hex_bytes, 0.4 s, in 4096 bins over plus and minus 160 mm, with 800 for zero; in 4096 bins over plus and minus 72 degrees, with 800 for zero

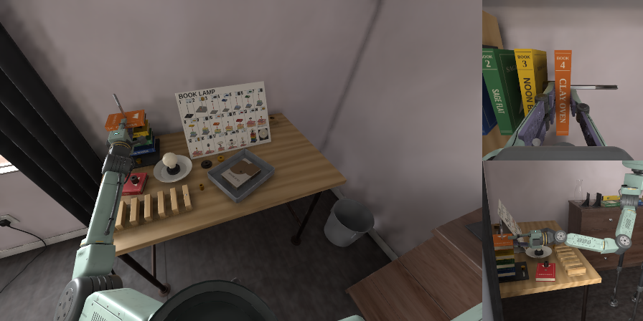R -478 436 659, -30 -1 95, 0 -100 -1, 21. Base. Head -20 44. Camera 621, 0 70 72, 100 0 0

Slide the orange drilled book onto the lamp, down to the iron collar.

7FF7D57F6800800800E8B800800800800800
